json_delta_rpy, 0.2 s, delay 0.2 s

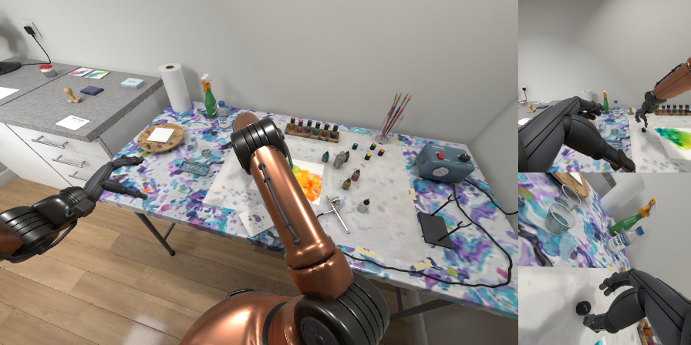R 686 -309 59, -2 -13 -99, 98 -21 1, 44, tips 13 11 105, 20 68 105, 5 67 105, -8 34 55. L 480 56 284, 7 -79 -60, -92 18 -35, 81, tips 13 10 103, 18 -89 104, 3 -89 105, -11 -90 102. Camera 49 -38 677, 58 -32 -75, -48 -88 0

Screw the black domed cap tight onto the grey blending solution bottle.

{"right": {"position": {"x": 0.4, "y": -1.6, "z": -0.1}, "rotation": {"roll": 1.6, "pitch": -0.1, "yaw": -0.8}}}
